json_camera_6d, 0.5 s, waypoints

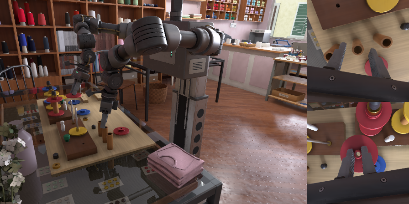R -432 -54 1142, -39 92 2, -65 -29 70, 16. L -222 92 948, -24 91 34, -6 -36 93, 47. Base. Camera 548, 4 -93 -36
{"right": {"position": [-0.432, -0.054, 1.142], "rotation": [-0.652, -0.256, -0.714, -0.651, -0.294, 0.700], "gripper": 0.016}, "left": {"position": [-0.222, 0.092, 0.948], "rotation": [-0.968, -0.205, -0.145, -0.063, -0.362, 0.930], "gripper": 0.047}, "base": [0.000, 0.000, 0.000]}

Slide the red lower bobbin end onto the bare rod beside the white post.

{"right": {"position": [-0.408, -0.049, 1.032], "rotation": [-0.647, -0.254, -0.719, -0.657, -0.293, 0.694], "gripper": 0.000}, "left": {"position": [-0.221, 0.092, 0.948], "rotation": [-0.968, -0.204, -0.145, -0.062, -0.362, 0.930], "gripper": 0.047}, "base": [0.000, 0.000, 0.000]}
